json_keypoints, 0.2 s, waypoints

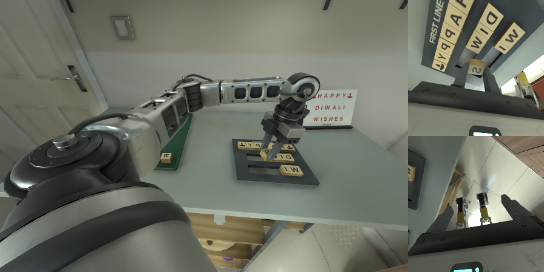R 386 -116 184, 0 0 -100, 0 -100 0, 110. L 463 196 73, -13 3 -99, -42 -91 3, 33. Base. Head 52 37. Camera 93 68 388, 49 63 -61, 79 -62 0
{"right": {"points": [386.5, -115.6, 304.4, 386.6, -50.6, 184.4, 386.3, -180.6, 184.4]}, "left": {"points": [479.2, 192.3, 192.3, 451.9, 172.3, 74.2, 474.3, 220.6, 72.8]}, "base": [0.0, 0.0, 0.000], "head": [0.907, 0.651]}

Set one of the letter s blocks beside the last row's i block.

{"right": {"points": [386.5, -115.7, 304.1, 386.7, -50.7, 184.1, 386.3, -180.7, 184.1]}, "left": {"points": [484.4, 153.9, 186.3, 453.9, 142.2, 69.1, 479.0, 173.1, 66.3]}}
